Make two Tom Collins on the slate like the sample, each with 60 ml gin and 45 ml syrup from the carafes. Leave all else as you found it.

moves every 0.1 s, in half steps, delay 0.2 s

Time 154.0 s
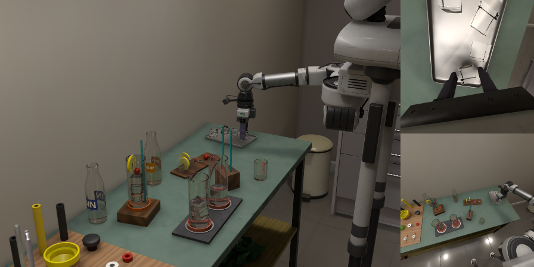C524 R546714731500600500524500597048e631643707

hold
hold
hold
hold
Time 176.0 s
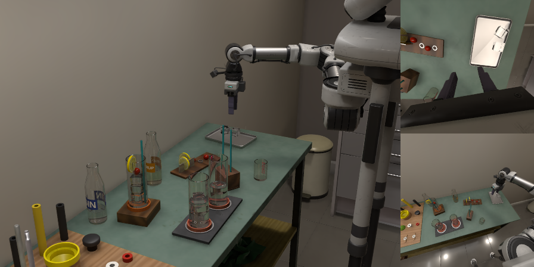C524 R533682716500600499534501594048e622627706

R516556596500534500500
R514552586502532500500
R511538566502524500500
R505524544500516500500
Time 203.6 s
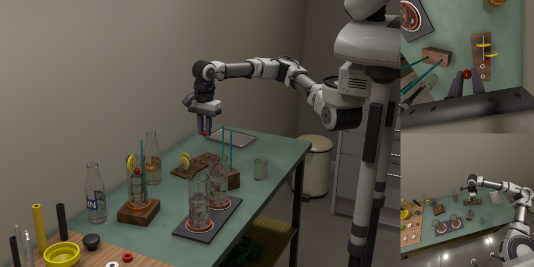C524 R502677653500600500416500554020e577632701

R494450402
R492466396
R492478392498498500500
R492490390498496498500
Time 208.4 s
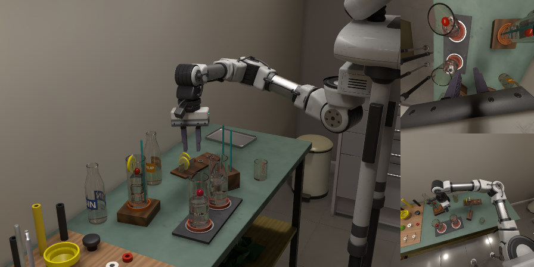C524 R491668602504600492400504503029e543629675

R486502606494460498500e543500543
R486506606494460500500e545490539
R486512604492460500500e539492533
R484520602494460500500
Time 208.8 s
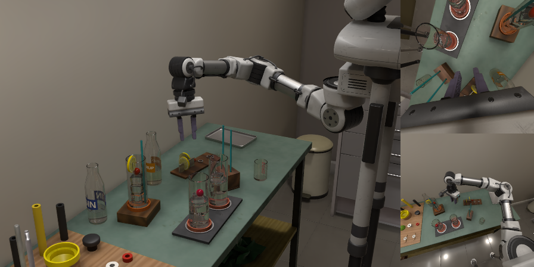C524 R488669624508599489403505475029e552630685

R486528600494460498500
R486540596494460498500e522510518
R486546594494460500500e522506516
R488552594494460500500
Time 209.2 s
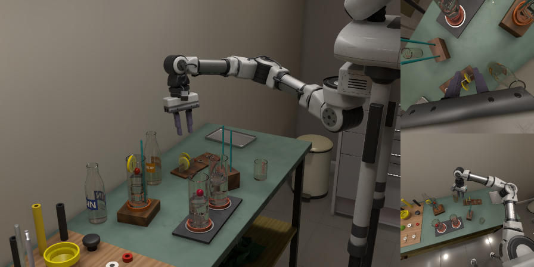C524 R485674644513598486414504449029e558632690

R488556590494460500500
R488558586494464500500
R488552578494466500500
R493538560496474500500
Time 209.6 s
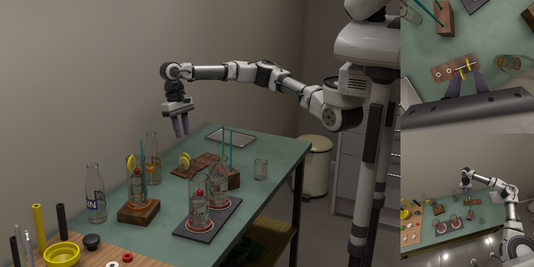C524 R483685663517597485431501428029e560637692

R495524538498482500500
R498512518
R498504506
hold
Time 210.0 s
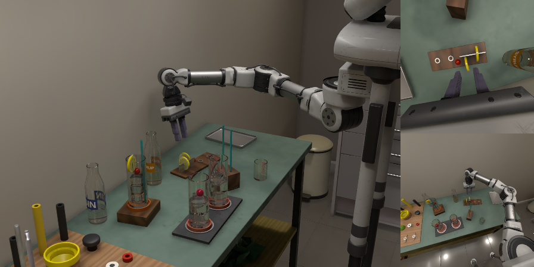C524 R482691672520597486442500419029e559641692

hold
R502514498
R506530498
R512550496
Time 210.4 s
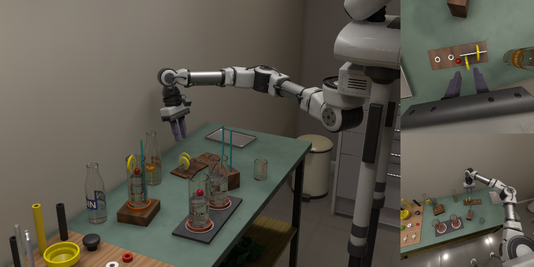C524 R482692672520597486441500419029e559641692

R514560494
R512558492
R508548494
R506534496
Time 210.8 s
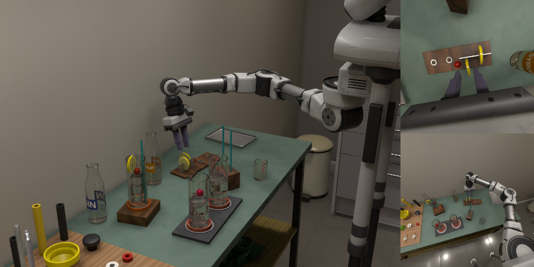C524 R484703671520597486441500419029e561647694

R506526496
hold
hold
R500500500
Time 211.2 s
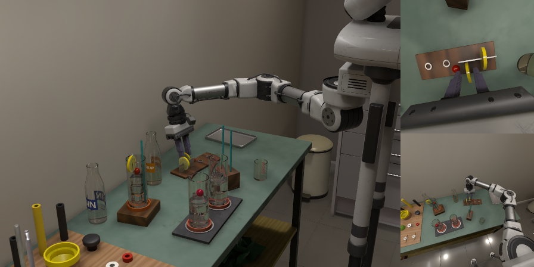C524 R485708670520597486442500419029e562649695

R500500500500500500479
hold
hold
hold
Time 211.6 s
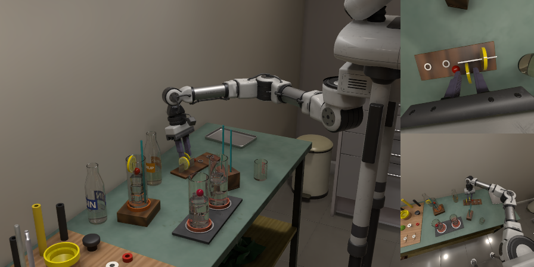C524 R485708670520597486441500419029e562650695

hold
hold
hold
hold
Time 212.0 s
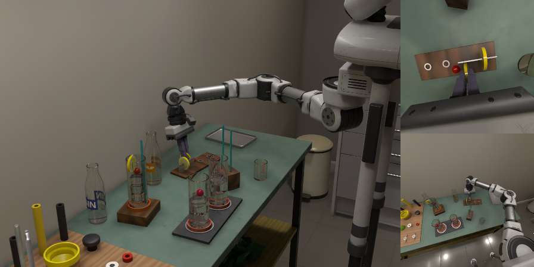C524 R485708670520597486441500419006e562650695

R500488500
R500472500
R500460500
R500454498
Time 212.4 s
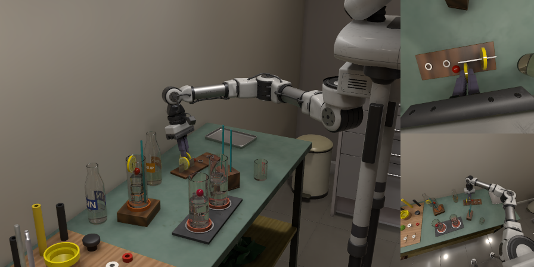C524 R485706670520597486442500419006e562648695

R502446486
R505438472500502500500
R507428450
R509420432500504500500e492434488
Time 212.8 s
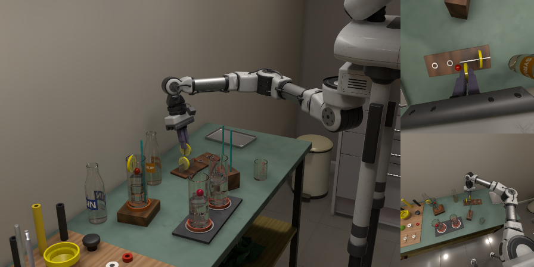C524 R486695667519597486441500419006e562643694

R512416420e492426484
R514414420500504498500e492438482
R514416420e488454480
R512420418498504500500
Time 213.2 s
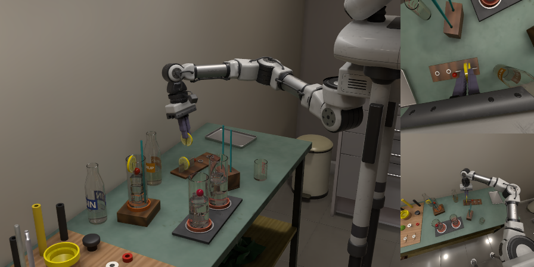C524 R488678652519597486439500421006e561630692

R514428412
R516436406500504500500
R516450398500504498500
R516464392
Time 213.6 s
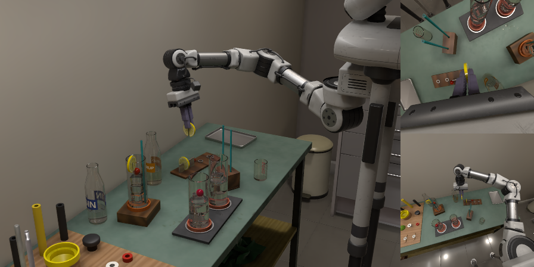C524 R491663635518597485437500422006e557622686

R516482388498502498500
R518492386498504500500
R518500386500504500500
R518504386500504500500e457500453
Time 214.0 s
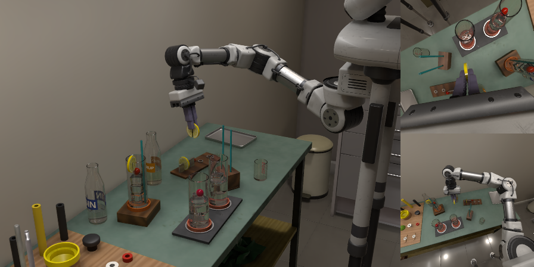C524 R494658612519597485435500424006e550618678

R516508386e455502447
R516510386498504500500e457498443
R518512386
R518512386500504500500
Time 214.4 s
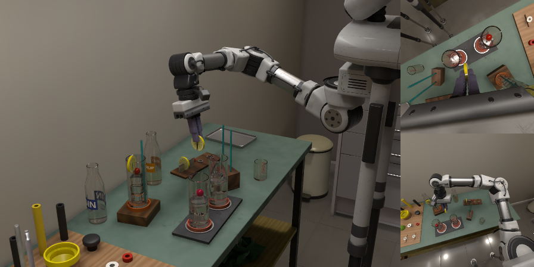C524 R497660589518597484434500425006e542617668

R516514392
R514512404498504500500
R511510428
R507506452
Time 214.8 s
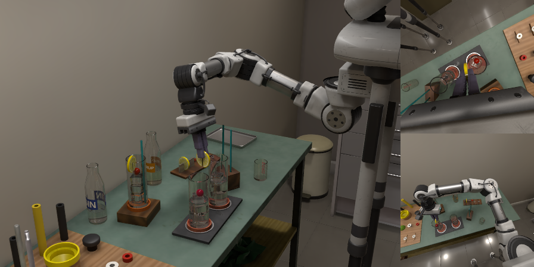C524 R501662567518597484432500427006e534617654

R502504478500500500500
hold
R500500500
hold
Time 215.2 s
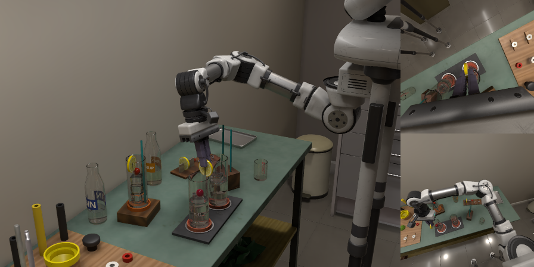C524 R502663560518597483431500427006e532617650

R500500500
R500504502
R500510502
R502512502
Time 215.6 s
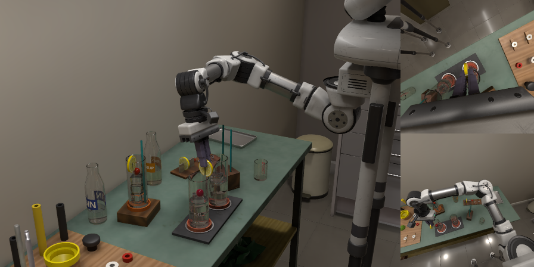C524 R502663560518597483431500427006e532617650

R502512500
R500512500
R500512500
R500512500
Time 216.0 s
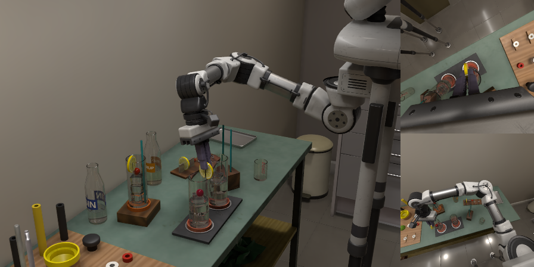C524 R502666561518597483431500427006e532618650

R500512500
R500512500
R500512500
R500512500
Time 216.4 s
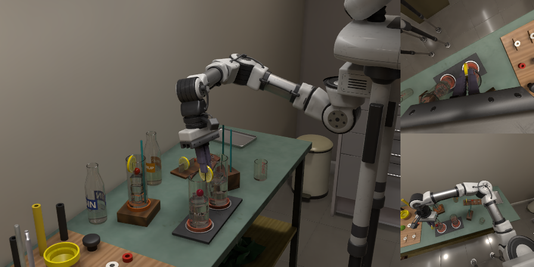C524 R502668561518597483431500427006e531619650

R500514500
R500514500
R500514500
R500514500
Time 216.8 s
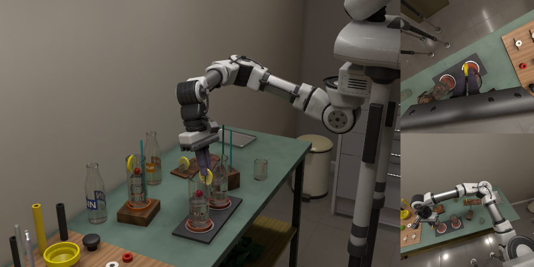C524 R502671561517597483432500427006e531621651

R500514500
R500512500
R500512500
R500514500
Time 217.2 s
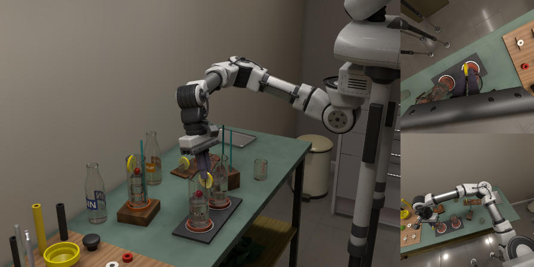C524 R502673561517597483432500427006e531622651

hold
R500500500
hold
hold
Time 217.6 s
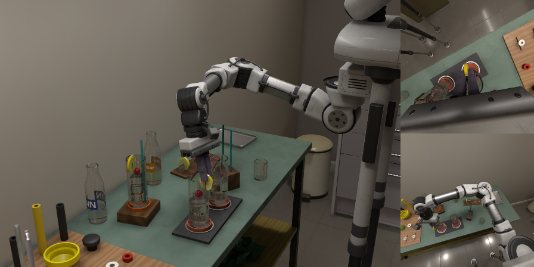C524 R502675561518597483432500427006e531622651

hold
hold
hold
R500500500500500500509
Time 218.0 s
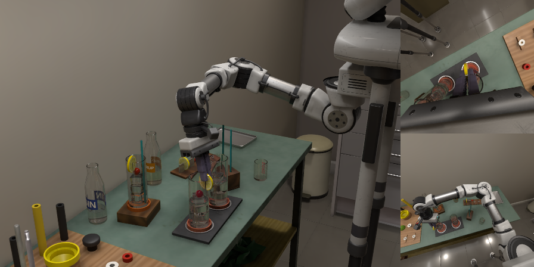C524 R502674561518597483432500427006e531622651

hold
hold
hold
hold
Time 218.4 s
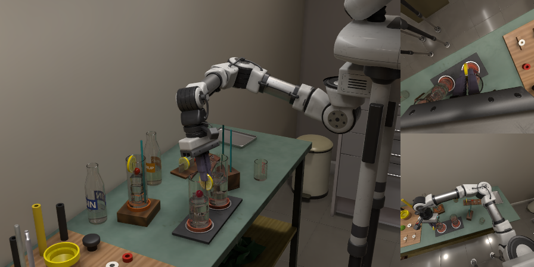C524 R502674561518597483432500427006e531622651

hold
hold
hold
hold
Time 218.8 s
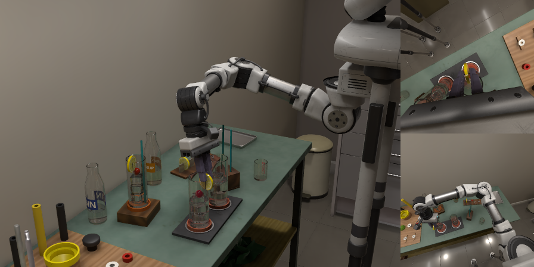C524 R502674561518597483432500427015e531622651

hold
hold
R500492500
R500478500
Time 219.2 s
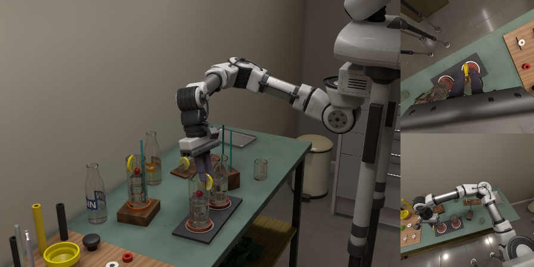C524 R502674561518597483432500427015e531622651

R500456500
R500436500500500500521
R500428510
R497430526
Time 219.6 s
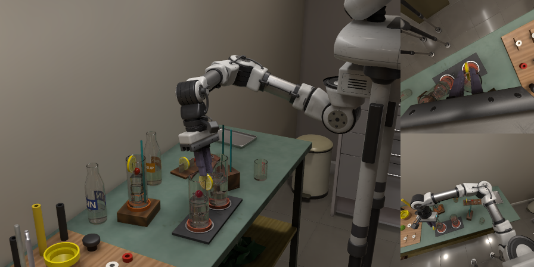C524 R502668561518597483431500427015e531620651

R493450556
R490474584
R488494606
R488500612
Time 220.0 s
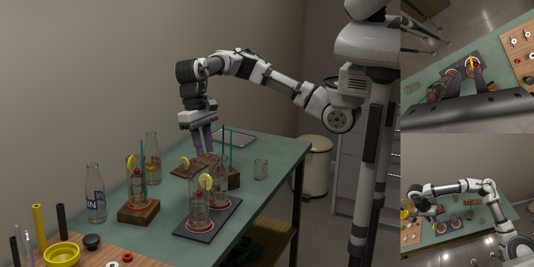C524 R501656571517597483431500427036e536615656

R486500612e543506569
R488500612
R488502612
R488502612
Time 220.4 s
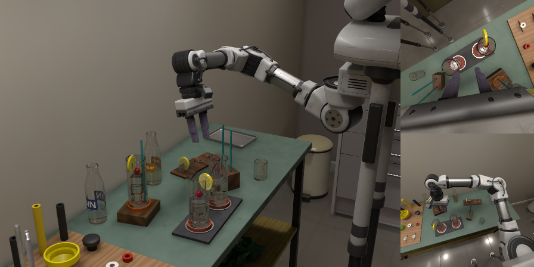C524 R498656591518597483431500427036e542617668

R486504612
R486508612
R486516610
R488526608500500502500
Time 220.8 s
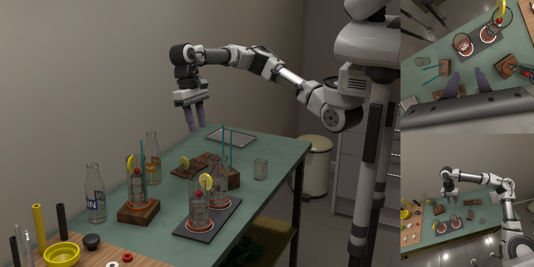C524 R496656617518597483431500427036e553620682

R488536606e539520539
R488542604e537514533
R488550598e535500525
R488560594502502500500e532506523
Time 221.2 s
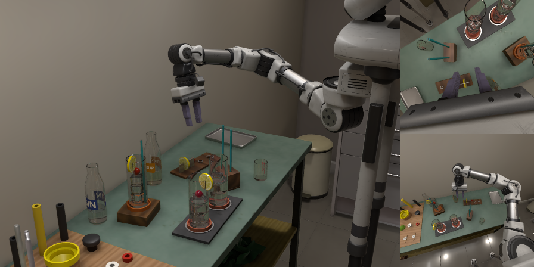C524 R493663639517597483431499427036e561625690

R488566590
R490574584
R490580580
R490582576
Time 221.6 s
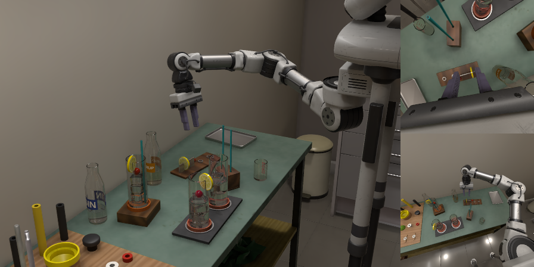C524 R491674655518597483431500428036e565627693

R491578572
R493574568
R493560554
R495542536
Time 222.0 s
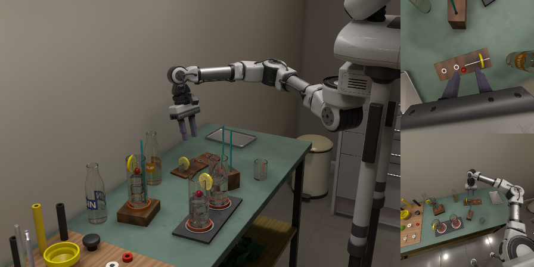C524 R490692672518597483431500428036e568638697

R498522520
hold
hold
hold
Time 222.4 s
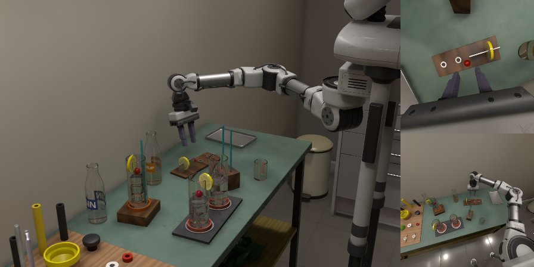C524 R489698677518597483431500428036e568641698

hold
R500502500
R502512498500498500500
R504526496500496500500
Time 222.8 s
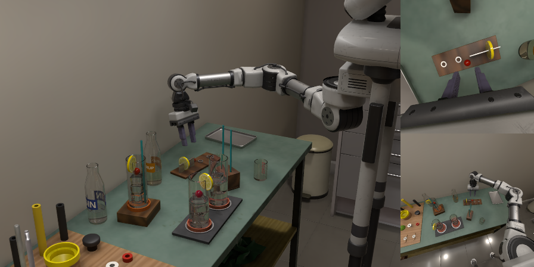C524 R489698677518597483431500428036e568641698

R508546492500494500500
R510560492500492500500
R510560492
R508548492
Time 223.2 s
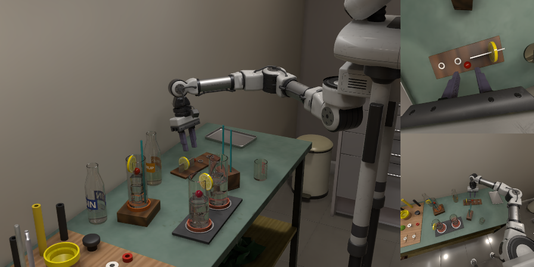C524 R490707676519597484434500425036e568645698

R506536494
R506524496
R504514498
hold
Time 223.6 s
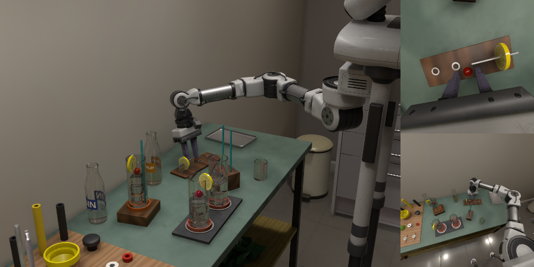C524 R492715675519597484435500424036e569649699

hold
R498498500500498500497
hold
hold
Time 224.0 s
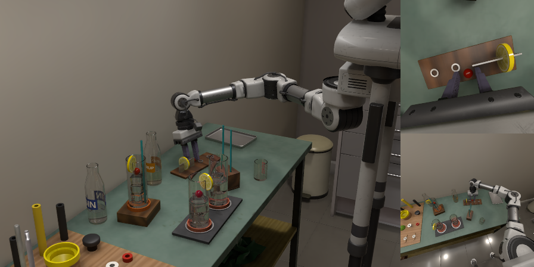C524 R492715675519597484435500424036e569649699

hold
hold
R500500500500500500497
hold
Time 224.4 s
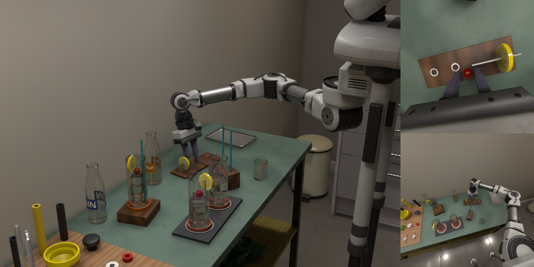C524 R492715675519597485435500424033e569649699

R500500500500500500497
hold
R502500500500500500497
hold
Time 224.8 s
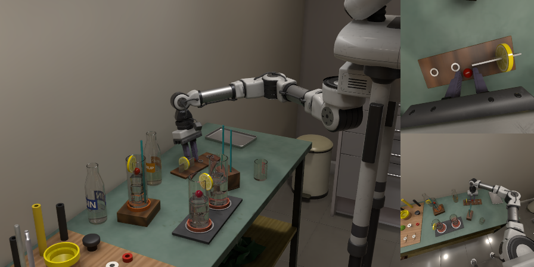C524 R492715675519597485435500424027e569649699

R500500500500502500497
hold
R500500500500500500497
hold
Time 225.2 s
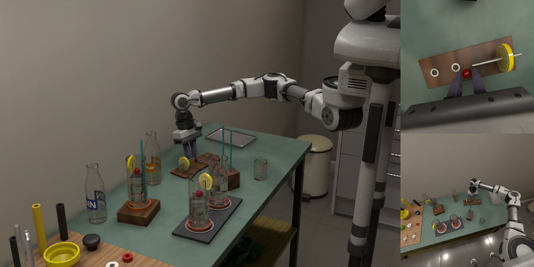C524 R492715675519597484435500424021e569649699

R500500500
hold
hold
R500488500
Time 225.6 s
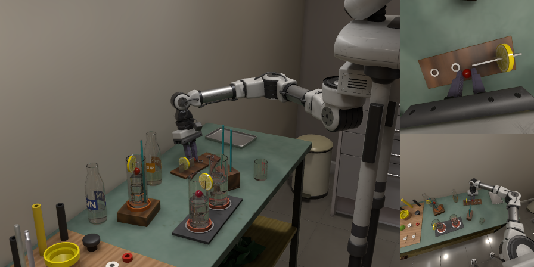C524 R492715675519597485435500424020e569649699

R500470498
R502448492500500502500
R504432484
R509416470502500504500
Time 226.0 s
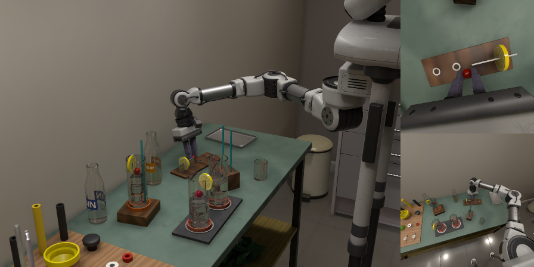C524 R492710674518597484435500424020e570646699

R511408456504502504500
R513402448506502504500
R513402448504502504500
R513402448504500504500
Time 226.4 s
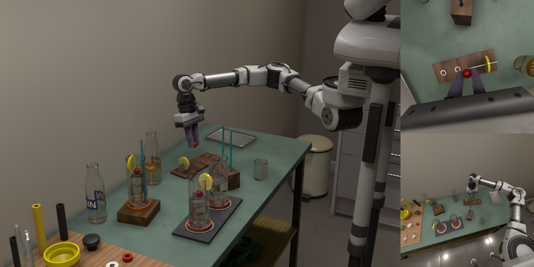C524 R494692666515598487434500425020e572636699

R515404446504502504500
R517410438504502504500e500440484
R517420428504502504500
R520432418504500506500
